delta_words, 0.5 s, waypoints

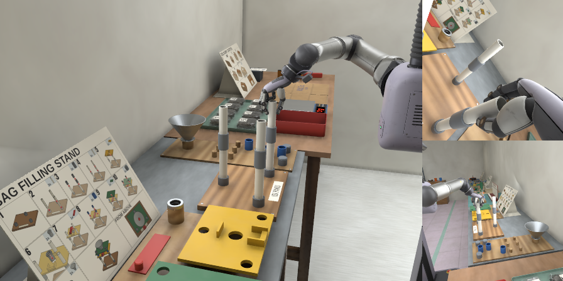R 189 377 1200, -1 100 -1, -99 -1 12, 19, tips 12 21 104, 20 54 106, 5 52 105, -8 36 47. Base. Camera 617, 0 37 93, 100 1 0

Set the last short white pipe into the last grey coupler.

R left 1 up 30 tipaway 0 open 6t500496500i500504500m500504500r500500501 B500500500
